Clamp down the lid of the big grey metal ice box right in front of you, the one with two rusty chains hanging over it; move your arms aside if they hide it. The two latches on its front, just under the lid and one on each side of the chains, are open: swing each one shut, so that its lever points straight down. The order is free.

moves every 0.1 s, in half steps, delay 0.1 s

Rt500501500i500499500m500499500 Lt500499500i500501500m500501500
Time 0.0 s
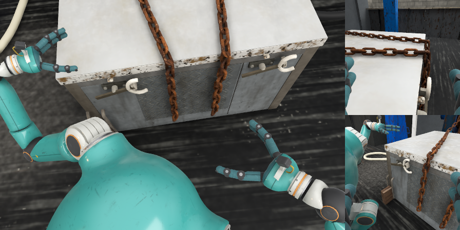C566 R535670301425524562563495577126t500425646i512574647m488574647e600685199 L407677387592511537537504407126t500575645i512426647m488426647e369727319

R507506504499500498500t500505500i500495500m500495500 L501498487498498501500t500495500i500505500m500505500
R519512507499500496500 L503496468496496501500i500505500m500505500
R531520514498502492500t500504500i500496500m500496500 L504496449492496502500t500495500i500505500m500505500
R542530521497502488500t500504500i500496500m500496500 L504496434490494501500t500496500i500504500m500504500
R548534528497502488500i500496500m500496500 L505498430490492501500t500496500i500504500m500504500
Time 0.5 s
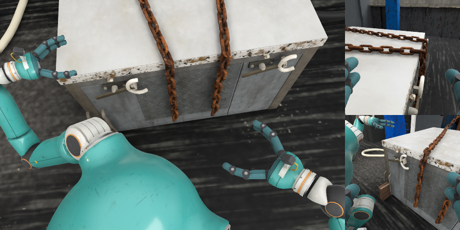C566 R541675304427529562563493577118t500431646i512567647m488567647e601684200 L407676377590514540541499409118t500568646i512433647m488433647e369727310

R549534532497502488500t500503500i500496500m500496500 L503502432488492503500i500504500m500504500
R548534536497502488500t500503500i500496500m500496500 L503508439488492501500t500497500i500504500m500504500
R546534539496502487500i500496500m500496500 L503512445488492501500t500497500i500504500m500504500e516508446
R543532540497502488500t500503499i500497499m500497499 L501514454490492503500t500497500i500504500m500504500
R538528539497502488500t500503499i500497499m500497499 L500516463490494503500t500497500i500504500m500504500
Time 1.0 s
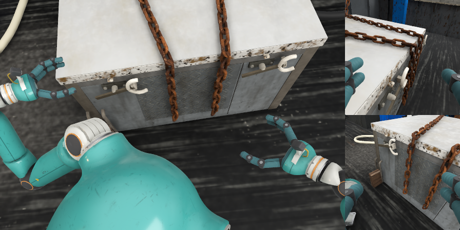C566 R554684314432538562563489577107t500436646i512560647m488560647e603675205 L408678361586521547549491413106t500563646i512440647m488440647e372728294

R536526538497502490500t500503500i500496500m500496500e508456529 L501518468490496501500t500497500i500504500m500504500
R533522536498502492500t500504500i500495500m500495500e512486534 L501518475492496500500t500497500i500504500m500504500
R531522535498502492500t500504500i500495500m500495500e516522533 L499518482494496502500t500497500i500504500m500504500e510504485
R527522536498502492500t500504500i500495500m500495500 L497520484492494502500t500497500i500504500m500504500e516504477
R531526543497502490500t500503500i500495500m500495500 L499526484492494500500t500497500i500504500m500504500
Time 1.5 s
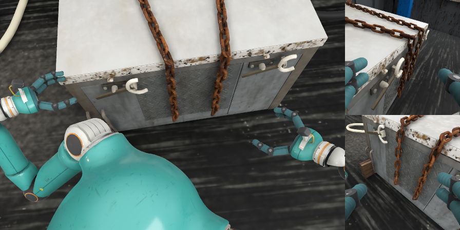C566 R563691325436545562563485576095t500442645i512554646m488554646e607675214 L408684354583526549554485417096t500558646i512445647m488445647e376729285

R538530554497504488500t500503500i500495500m500495500 L497534484490492501500t500497500i500504500m500504500
R542536565497504488500t500504500i500495500m500495500 L497542488488492501500t500496500i500504500m500504500
R543534569497502488500t500504500i500495500m500495500 L495546491488492503500t500496500i500505500m500505500
R541534571496502487500t500504500i500495500m500495500 L495552497488492503500t500496500i500505500m500505500
R542534575496502487500t500504500i500495500m500495500 L495556504488492503500t500496500i500505500m500505500e530522489
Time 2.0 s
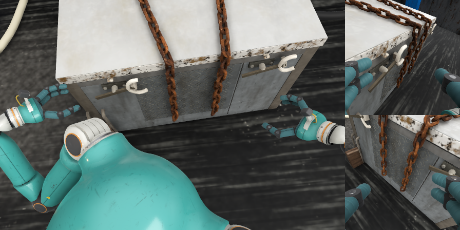C566 R574700342442554561562481576082t500447645i512547646m488547646e610687234 L407696352579532552560478423084t500553646i512452647m488452647e385733277

R542534580499504488500t500504500i500495500m500495500 L493560510488492501500i500505500m500505500e531524493
R540534582499504488500t500504500i500495500m500495500 L492564517488492501500t500496500i500505500m500505500e525506478
R539534586496502487500t500504500i500495500m500495500 L492568521488490503500t500496500i500505500m500505500e524502476
R540534588496502487500t500504500i500495500m500495500 L491572526488490503500t500496500i500505500m500505500e525514493
R533530580497504488500t500504500i500495500m500495500 L491566527490492503500t500496500i500505500m500505500e523520506
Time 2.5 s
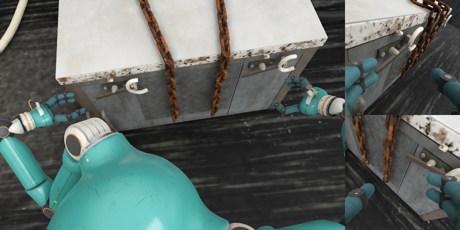C566 R585710366449562560561476576069t500453645i512539646m488539646e608692258 L405714357574539555566471431071t500548646i512459647m488459647e392737274

R526522563498504492500t500504500i500495500m500495500 L492554523492494502500t500496500i500505500m500505500e515516510
R517512537501502496500t500505500i500495500m500495500 L496532514494496502500t500496500i500505500m500505500e509510508
R506506515t500505500i500495500m500495500 L498512507t500496500i500505500m500505500
Rt500505500i500495500m500495500 Lt500495500i500505500m500505500
Rt500505500i500495500m500495500 Lt500495500i500505500m500505500
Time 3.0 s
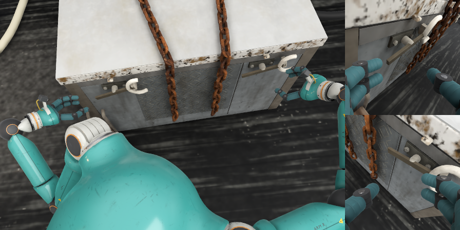C566 R589713375453564561561474575055t500460645i512532647m488532647e605693267 L403722360572542555569469434058t500541646i512466647m488466647e395739276

Rt500505500i500495500m500495500 Lt500495500i500505500m500505500
Rt500505500i500495500m500495500 Lt500495500i500505500m500505500
Rt500505500i500495500m500495500 Lt500495500i500505500m500505500
Rt500505500i500495500m500495500 Lt500495500i500506500m500506500
Rt500505500i500495500m500495500 Lt500494500i500506500m500506500
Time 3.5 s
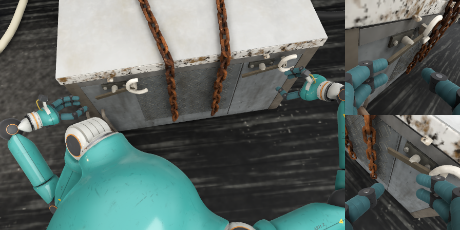C566 R589713375453564561561474575040t500467645i512525647m488525647e605693267 L403722360572542555569469434043t500534646i512473647m488473647e395739276

Rt500505500i500495500m500495500 Lt500494500i500505500m500505500
Rt500505500i500495500m500495500 Lt500494500i500506500m500506500
Rt500505500i500495500m500495500 Lt500494500i500506500m500506500
Rt500505500i500495500m500495500 Lt500494500i500506500m500506500
Rt500505500i500495500m500495500 Lt500494500i500506500m500506500
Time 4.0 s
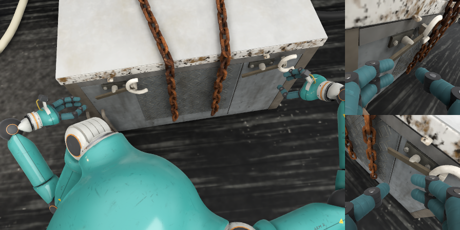C566 R589713375453564561561474575026t500475645i512518647m488518647e605693267 L403722360572542555569469434026t500525646i512482647m488482647e395739276

Rt500505500i500495500m500495500 Lt500494500i500506500m500506500
Rt500505500i500495500m500495500 Lt500494500i500506500m500506500
Rt500505500i500495500m500495500 Lt500494500i500506500m500506500
Rt500505500i500495500m500495500 Lt500494500i500506500m500506500
Rt500505500i500495500m500495500 Lt500494500i500506500m500506500
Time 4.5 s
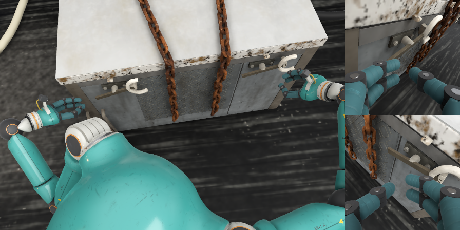C566 R589713375453564561561474575011t500483645i512511647m488511647e605693267 L403722360572542555569469434008t500516646i512491647m488491647e395739276

R491502507t500505500i500495500m500495500 L505500503t500494500i500505500m500505500
R470504519499500498500t500505500i500495500m500495500 L514498513t500494500
R447508534t500505500 L521498521t500494499
R433512542t500505500 L521498523t500497499i500503499m500503499
R430516545t500505500 L523498522t500489494i500510495m500510495
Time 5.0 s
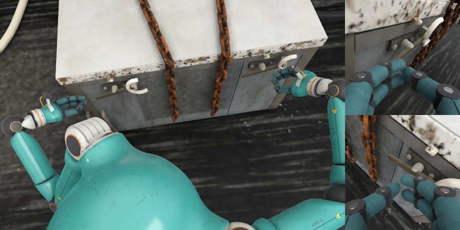C566 R579715381453564560561474575000t500490645i512505647m488505647e603694273 L407721364572542555569469434000t500507645i512496647m488496647e394740278

R432516545t500501500 L524498524t500480488i500517491m500517491
R438516539t500506497i500494498m500494498 L523498522t500477485i500519489m500519489e502512522
R445518534t500516491i500487493m500487493 L523500522t500484491i500513493m500513493
R455520532t500524485i500480489m500480489 L523502522t500492496i500507497m500507497
R460520528t500520488i500484491m500484491 L523504522t500498499i500501499m500501499
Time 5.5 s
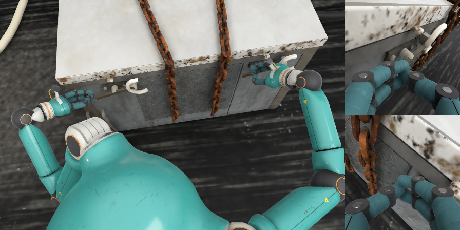C566 R563720392453564560561474575000t500497643i512501645m488501645e597696283 L414721370572542555569469434000t500504643i512500645m488500645e394743284

R469520523t500512494i500490495m500490495 L520508519t500503501i500498501m500498501
R480522518t500505497i500496498m500496498 L517516516
R493526510t500499500i500501500m500501500 L514524513i500499500m500499500
R501532504t500497501i500502501m500502501 L512528507
R500536500t500498500 L506530500e530514496
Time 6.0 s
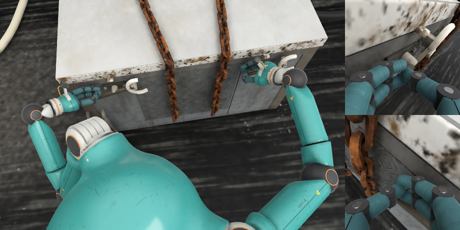C566 R558726396453564561561474575000t500494644i512502646m488502646e593699286 L418726374572542555569469434000t500506644i512497646m488497646e398746285

R487546498 L499530498
R476552496 L498532501
R480558497 L501534502
R489556499 L504534501
R494550500 L506534500
